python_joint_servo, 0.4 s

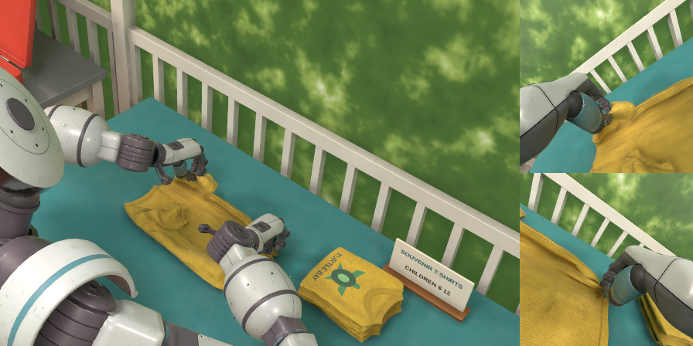R joints 74 46 -72 118 4 -74 78, 726 -119 35, 33 0 -94, 94 -5 33, 0, tips 23 53 151, 31 70 154, 6 68 154. L joints 89 55 -80 119 15 -65 76, 747 178 93, 33 1 -94, -94 4 -33, 0, tips 23 -53 150, 31 -71 154, 6 -67 152. Torso joints 444. Base. Camera -318 -859 1414, 60 45 -66, 65 -76 6
right.servo_j([1.299, 0.799, -1.249, 2.063, 0.077, -1.285, 1.364])
right.gripper.move(0.000)
right.move_thumb(0.023, 0.053, 0.151)
right.move_index(0.031, 0.070, 0.154)
right.move_middle(0.006, 0.068, 0.154)
left.servo_j([1.546, 0.957, -1.401, 2.083, 0.267, -1.137, 1.324])
left.gripper.move(0.000)
left.move_thumb(0.023, -0.053, 0.150)
left.move_index(0.031, -0.071, 0.154)
left.move_middle(0.006, -0.067, 0.152)
torso.move(0.444)
base.move(0.000, 0.000, 0.000)

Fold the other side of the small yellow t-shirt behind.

right.servo_j([1.230, 0.811, -1.258, 2.091, -0.152, -1.257, 1.446])
right.move_thumb(0.025, 0.072, 0.143)
right.move_index(0.029, 0.053, 0.147)
right.move_middle(0.006, 0.062, 0.151)
left.servo_j([1.446, 0.992, -1.401, 2.164, -0.001, -1.146, 1.436])
left.move_thumb(0.024, -0.070, 0.143)
left.move_index(0.030, -0.056, 0.149)
left.move_middle(0.007, -0.063, 0.151)
